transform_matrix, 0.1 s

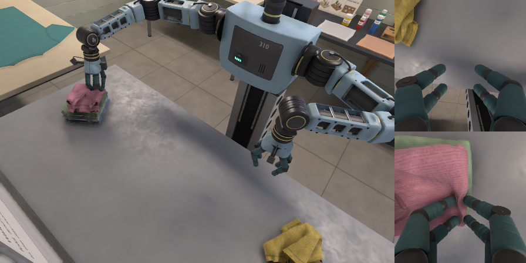R 466 -521 80, 12 9 -99, -79 -59 -15, 10, tips 19 -14 130, 19 12 130, -19 13 131, -19 -9 129. L 371 259 166, 0 0 -100, 17 -99 0, 44, tips 18 30 131, 19 -30 131, -19 -30 131, -19 31 131. Base. Camera 888 328 787, -56 -38 -74, -64 77 9
right matrix: 0.598 -0.792 0.122 0.466 -0.802 -0.591 0.089 -0.521 0.001 -0.151 -0.988 0.080; gripper: 0.010; thumb: 0.019 -0.014 0.130; index: 0.019 0.012 0.130; middle: -0.019 0.013 0.131; ring: -0.019 -0.009 0.129
left matrix: 0.985 0.172 0.004 0.371 0.172 -0.985 0.004 0.259 0.005 -0.004 -1.000 0.166; gripper: 0.044; thumb: 0.018 0.030 0.131; index: 0.019 -0.030 0.131; middle: -0.019 -0.030 0.131; ring: -0.019 0.031 0.131
base: 0.000 0.000 0.000

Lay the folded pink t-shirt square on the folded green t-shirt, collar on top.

right matrix: 0.598 -0.791 0.131 0.472 -0.802 -0.590 0.096 -0.517 0.001 -0.163 -0.987 0.078; index: 0.019 0.011 0.130; ring: -0.019 -0.012 0.131
left matrix: 0.985 0.172 0.003 0.372 0.172 -0.985 0.004 0.258 0.004 -0.003 -1.000 0.166
